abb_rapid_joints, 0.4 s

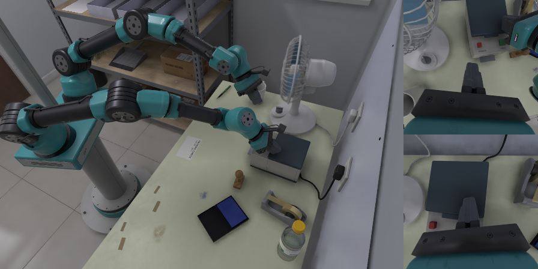R joints -5 71 56 -71 24 -116, 965 -170 126, 69 -8 -72, -12 -99 0, 0. L joints -16 64 53 -4 32 154, 895 13 203, 50 -39 -77, -62 -78 -1, 0. Camera 838 -784 908, -15 64 -75, 99 13 -9
T_ROB_R: MoveAbsJ [-5.3,70.6,55.9,-71.5,24.2,-115.6], vmax, fine, tool0;
T_ROB_R: g_MoveTo 0.0;
T_ROB_L: MoveAbsJ [-15.7,64.2,52.5,-3.9,32.4,154.4], vmax, fine, tool0;
T_ROB_L: g_MoveTo 0.0;

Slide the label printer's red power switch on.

T_ROB_R: MoveAbsJ [-4.8,63.7,65.5,-67.2,24.3,-120.1], vmax, fine, tool0;
T_ROB_R: g_MoveTo 0.1;
T_ROB_L: MoveAbsJ [-16.5,76.3,35.2,-3.7,31.3,157.6], vmax, fine, tool0;
